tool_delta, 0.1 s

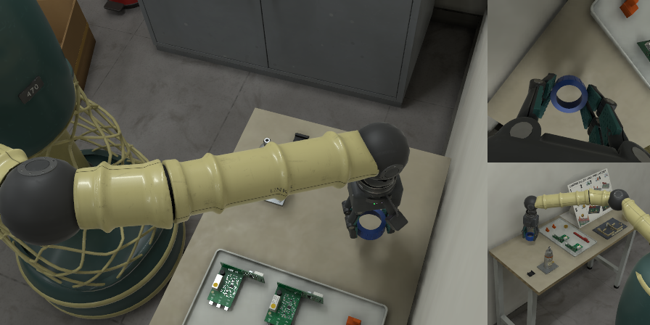R 119 966 471, 1 100 0, -100 1 -9, 55. Camera 1037, -10 84 53, 99 12 0

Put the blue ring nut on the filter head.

R480522472500499470490
